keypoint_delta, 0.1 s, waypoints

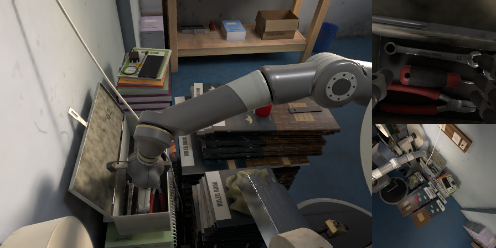R -143 693 417, -26 97 -1, -17 -3 98, 116, tips 0 -71 176, 30 68 178, 0 68 178, -30 68 178. Camera 1421, 0 69 72, 100 0 0

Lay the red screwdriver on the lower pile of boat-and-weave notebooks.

R499520500499499505501499496t500500500i500500500m500500500r500500500
